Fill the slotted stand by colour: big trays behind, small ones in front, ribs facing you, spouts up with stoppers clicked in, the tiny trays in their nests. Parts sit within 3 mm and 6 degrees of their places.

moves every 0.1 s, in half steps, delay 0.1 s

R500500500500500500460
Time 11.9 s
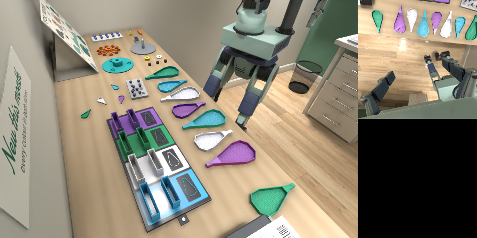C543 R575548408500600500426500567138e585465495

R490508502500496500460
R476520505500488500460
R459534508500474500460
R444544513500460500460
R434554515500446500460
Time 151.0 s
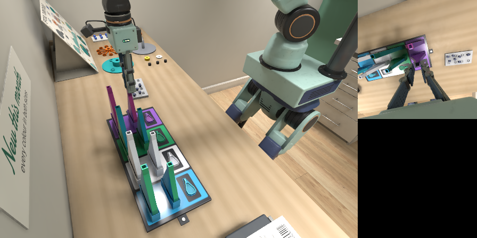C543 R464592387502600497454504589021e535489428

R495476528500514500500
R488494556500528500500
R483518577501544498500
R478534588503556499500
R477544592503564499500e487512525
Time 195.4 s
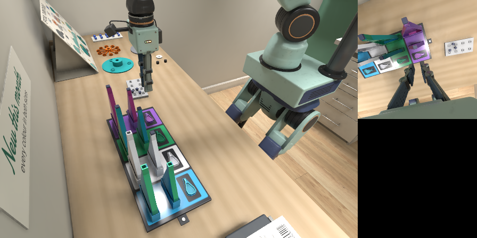C543 R477594394500600498460501592021e545481431

R472538608503526499500
R456544599500526500500
R438550585500524500500
R422554571502520501500
R424556553502514501500
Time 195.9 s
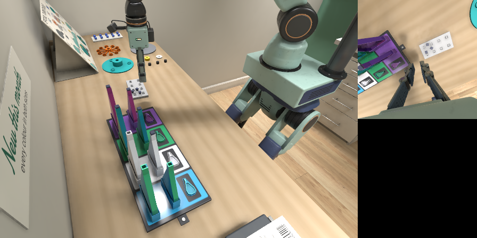C543 R466605422500600499483501598021e538487441

R441554536502508501500
R463546521
R484532506
R496520498
hold
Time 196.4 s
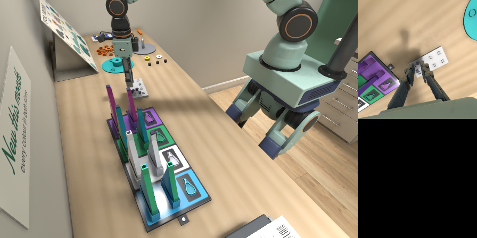C543 R453618431501600499490501599021e526501444

R500502500
hold
hold
R500512500
R500526500499498502500
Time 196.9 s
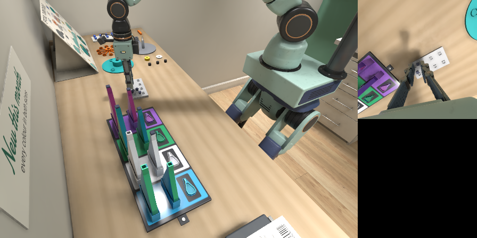C543 R453620431500600500489500599021e525501444

R500530500
R499524502
R500518500
R500510500
R500504500
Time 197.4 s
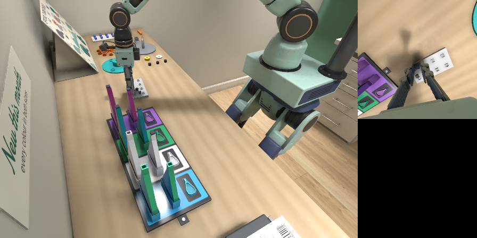C543 R453626431499600499489501599021e523504444

hold
hold
hold
R500500500500500500488
hold
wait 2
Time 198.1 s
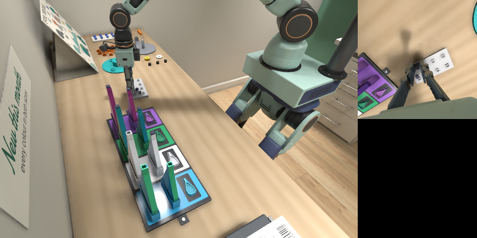C543 R453626431499600499489501599015e523504444

hold
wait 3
R500480500
R500458496e516478504
R503436482e523468497
R508426464e527462483
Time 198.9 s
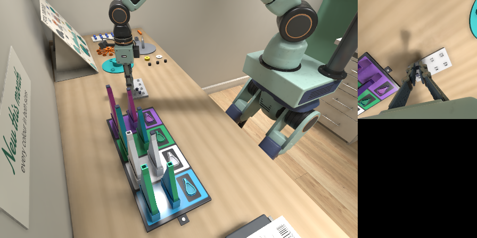C543 R453622431499600499489501599011e525502444

R511420437e529458471
R515422424e528462464
R521424413e530462460
R529430410e531464461
R536436409e533466462
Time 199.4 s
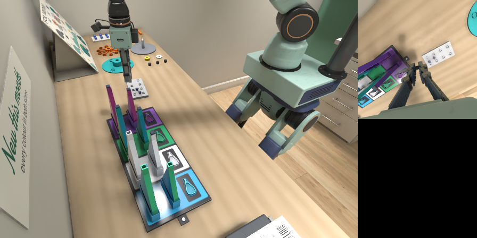C543 R457601414499600499489501599011e533491437

R541442409e533470464
R548446407500494500500e534472466
R550450406500488500500
R550454406501484498500
R547456403501480498500
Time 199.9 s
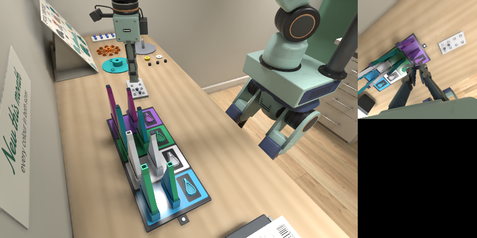C543 R469585389498600500484500599011e543482427

R540460400501478498500
R531462394498478499500
R515472391498480499500
R500478385501480498500
R482486384501480498500
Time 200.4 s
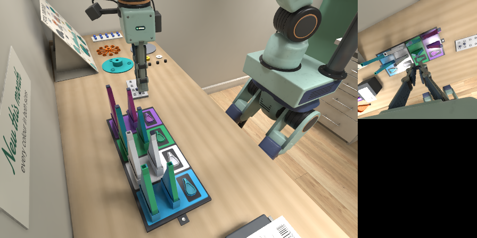C543 R479574361499600500465500594011e545482416

R468494391500484500500
R469504409497490501500
R476514433
R486518466
R494522489
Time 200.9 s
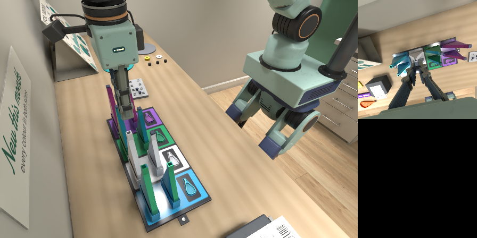C543 R473573334500600500454500589011e534498398

R498514499
hold
hold
hold
R501514503504498502500
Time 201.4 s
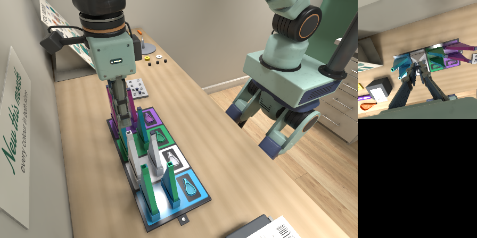C543 R472576333500600500454500589011e533499396

R503528503507498503500
R502530501
R502522501
R499514502e493504506
R498510499
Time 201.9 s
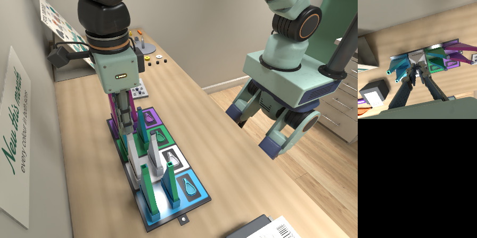C543 R473582333498600503454497589011e533501396

R498508499
R498506499
R497506501
R497506501
R500506500
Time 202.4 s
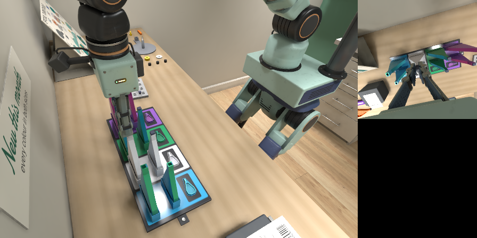C543 R472584333498600503454497589011e532501396

R502506501
hold
hold
hold
R500502500500500500495
R500506500
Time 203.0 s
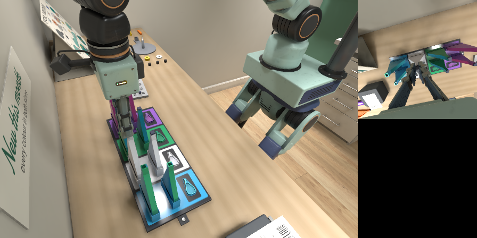C543 R472585333498600503454497589011e532501396

R500510500
R500512500
R500512500
hold
R500506500
R499498502
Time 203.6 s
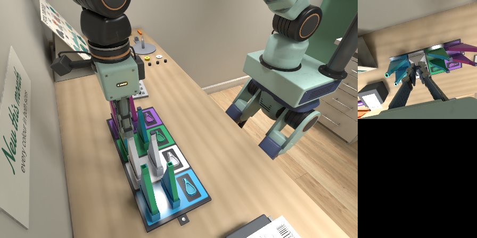C543 R472586333498600503454497589011e532502396

R499490502
R500482500
hold
hold
R500500500
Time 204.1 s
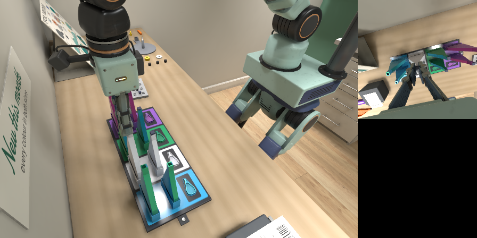C543 R472583333498600503454497589011e532501396

hold
hold
R500506500
R500512500
R500512500
R500508500
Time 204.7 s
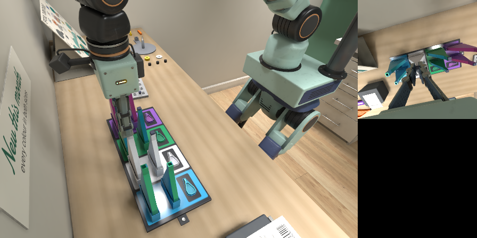C543 R472585333498600503454497589011e532501396

hold
hold
hold
R500500500500500500510
hold
hold
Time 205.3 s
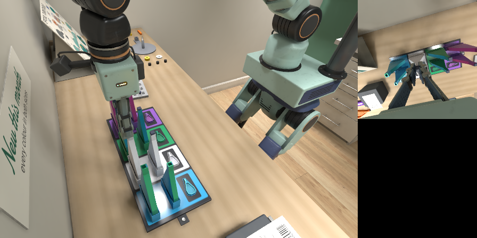C543 R472586333498600503454497589013e532501396

hold
hold
hold
R500488500
R500468500
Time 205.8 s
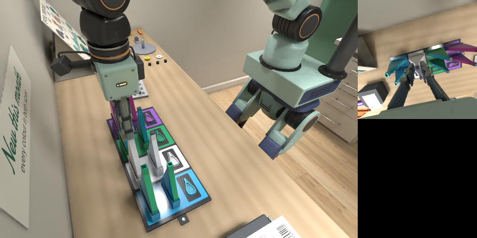C543 R472586333498600503454497589021e532501396

R497460518
R494468550
R490486580
R489502604
R492514616
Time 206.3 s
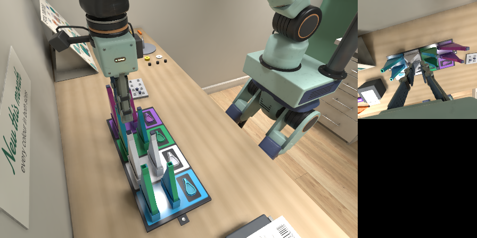C543 R471578343498600503454497589021e534495402

R499518617e517464572
R507520618e521466569
R511520618e526468563
R513520614500510500500
R514522616500528500500
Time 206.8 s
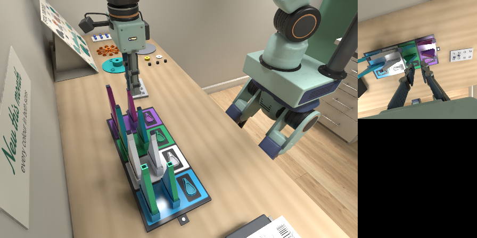C543 R471583375498600502454497589021e540485422

R514524616498542499500
R510526610498550499500
R504532610498558499500
R495536606498560499500
R483544601501560498500
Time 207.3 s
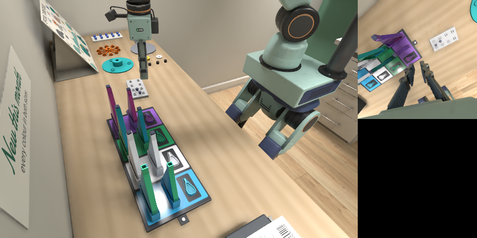C543 R473591406498600501492499600021e547479432

R471554594501558498500
R457564582498554499500
R442570571500546500500e438554528
R444570557500534500500
R455566540499518502500
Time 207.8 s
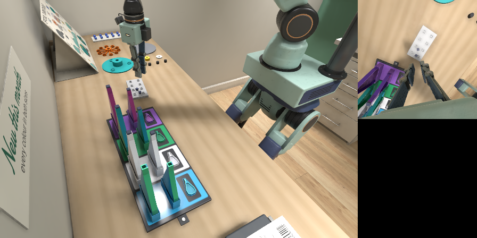C543 R463606431500600500543500590021e536488439

R473552523
R487536510
R497520501
R499508497
hold
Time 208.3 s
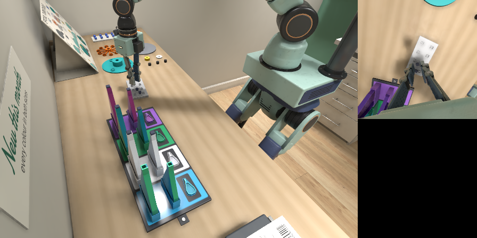C543 R457619437500600500550500586021e528497442

hold
hold
R503514499
R503528499500502500500
R500530500
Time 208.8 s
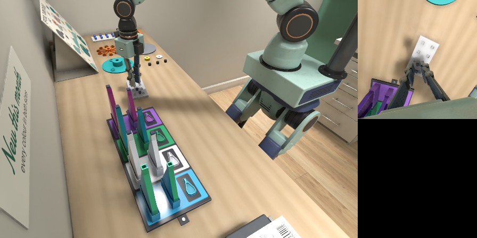C543 R457621436500600500550500586021e528498442

R500524500
R500516500501500503500
R502512501
R500504500500500500500
R500502500
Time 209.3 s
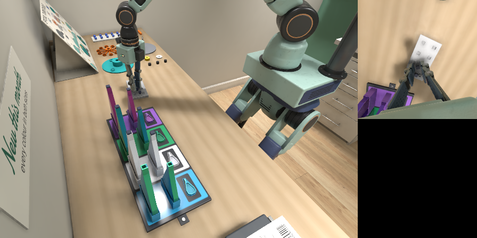C543 R457626436499600500551500586021e525500442

R500500500
hold
R500500500500500500488
hold
hold
hold
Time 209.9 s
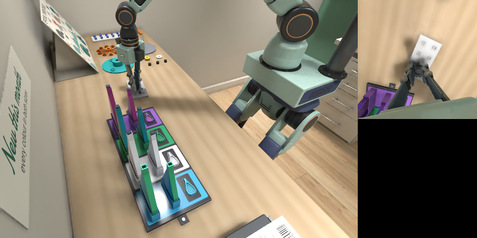C543 R457626436499600500551500586013e525500442

hold
hold
R500478500
R502456496
R508440475
R516436451
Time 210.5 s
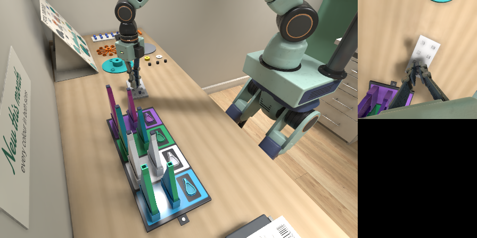C543 R457621436499600500551501586011e527498441

R524436423
R533442405
R540448395
R544452395e538466462
R550454395e541468465
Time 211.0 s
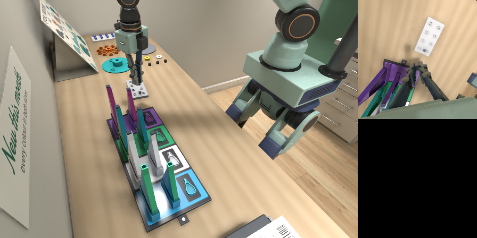C543 R466604412499600500551501586011e540485429

R554456401e541470465
R560458397498492499500
R561460400500482500500
R561462402501470498500
R561464402499460497500
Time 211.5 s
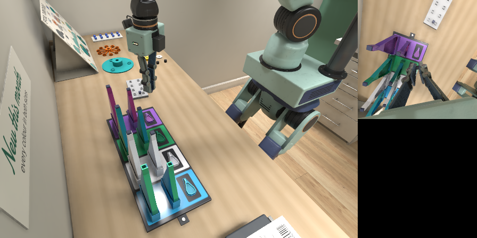C543 R481593387498600500545501589011e549478421

R560466399499452497500
R554466397501448498500
R547470394501446498500
R538474390501444498500
R525478385499444497500e471526462
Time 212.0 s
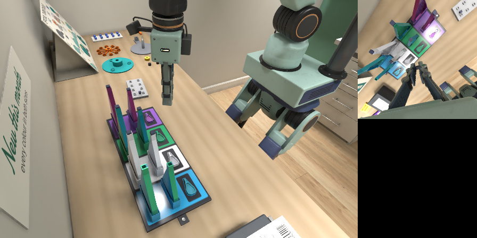C543 R496584359499600501502499600011e554476414

R510482383498450499500e460538455
R496490379498456499500e454550439
R488496380500464500500
R486504399500478500500
R488512426
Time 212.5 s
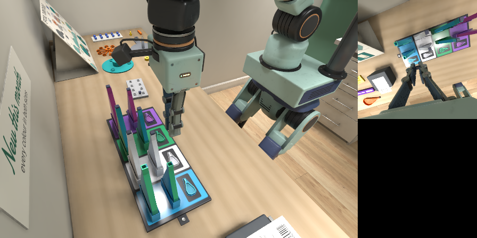C543 R499579327500600501458499591011e544488398

R492518462497498501500
R497522486
R498514499
hold
hold
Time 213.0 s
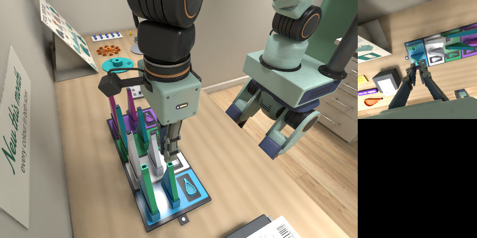C543 R497583316500600501454500589011e541495390

R499500502
hold
hold
R502512501
R501524503498500499500
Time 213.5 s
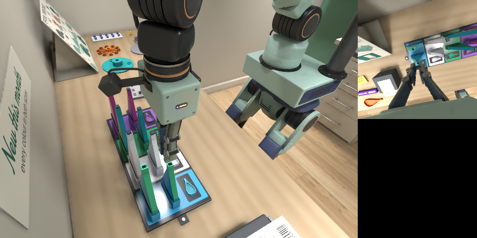C543 R497584317500600500454500589011e541495390

R501528503
R499522502
R500516500
R500510500
R498506499
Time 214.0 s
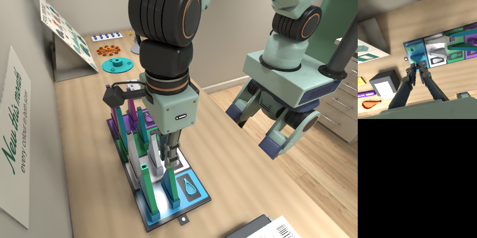C543 R497590317500600500454501589011e540496391

R498506499
R498506499
R498506499
R500506500
R500506500
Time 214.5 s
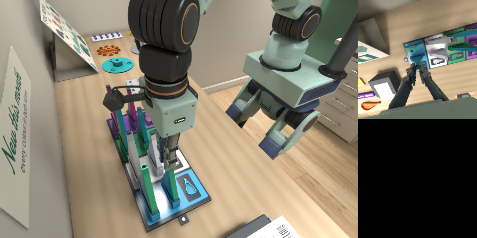C543 R497591317500600499454501589011e540497390

hold
hold
hold
R502504501500500500495
R502506501
R500508500
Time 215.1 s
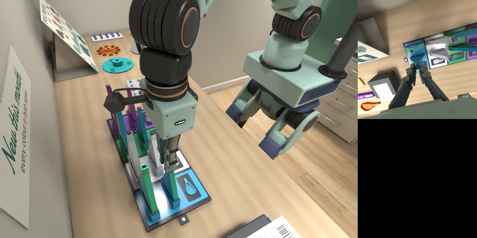C543 R497592317500600499454501589011e539497390

R500512500
hold
hold
R500506500
R500500500
R500490500
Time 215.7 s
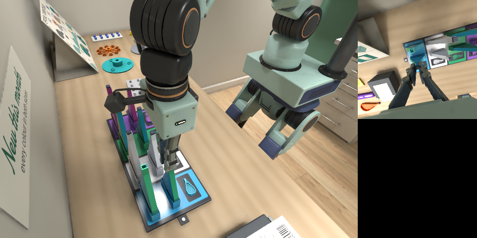C543 R497592317500600499454501589011e539497390

R500482500
hold
R500496500
hold
hold
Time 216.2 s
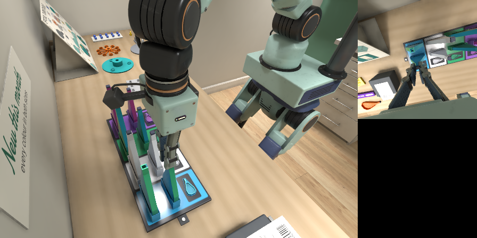C543 R497590317500600499454501589011e540496390

R500506500
R500512500
R500512500
R500506500
R500504500
hold
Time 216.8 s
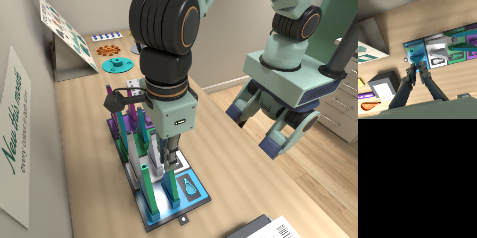C543 R497592317500600499454501589011e540497390

hold
hold
R500500500500500500510
hold
hold
hold
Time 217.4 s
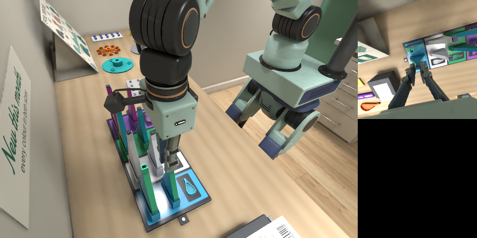C543 R497592317500600499454501589019e540497390

hold
hold
R500488500
R500468500
R495458517
R485468552e502472542
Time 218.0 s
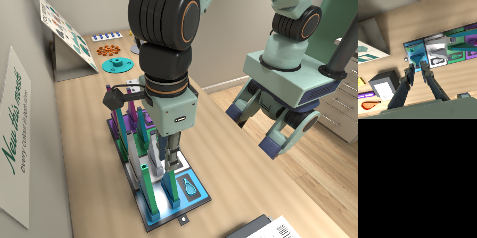C543 R497589317500600499454501589021e540496390

R477486586e500466561
R469502611e503464571
R474514619e507466572
R479518623
R485518624
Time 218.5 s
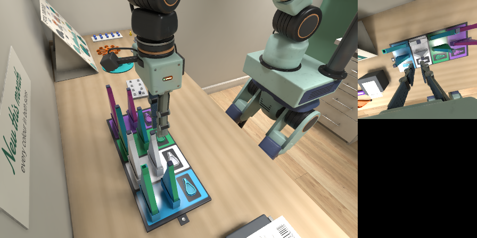C543 R491587340500600499454501589021e542487406

R489520625
R493522625503504499500
R496522624503506499500
R496522624500508500500
R492524622500510500500
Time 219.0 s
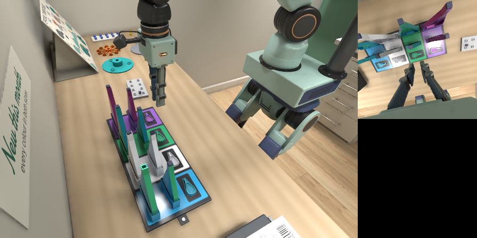C543 R488592375500600499456501590021e547479423

R486526620503514499500e505498545
R478530619503514499500
R467536614503512499500
R453540606502512501500
R437546597502512501500
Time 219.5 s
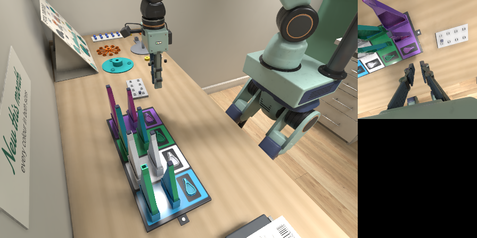C543 R482600407500600500467500594021e548479435

R424552587502510501500
R426554569500508500500
R440552549
R463544532
R485534511
